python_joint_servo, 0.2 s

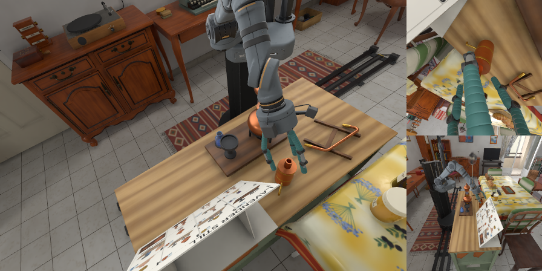R joints 40 -62 40 98 29 20 36, 658 141 127, 38 33 -87, -67 -55 -50, 89. Torso joints 696. Base. Camera 989 10 722, -57 -22 -79, -15 98 -16
arm.servo_j([0.705, -1.084, 0.694, 1.704, 0.509, 0.341, 0.637])
arm.gripper.move(0.089)
torso.move(0.696)
base.move(0.000, 0.000, 0.000)

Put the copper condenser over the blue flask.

arm.servo_j([0.719, -1.105, 0.753, 1.668, 0.558, 0.313, 0.607])
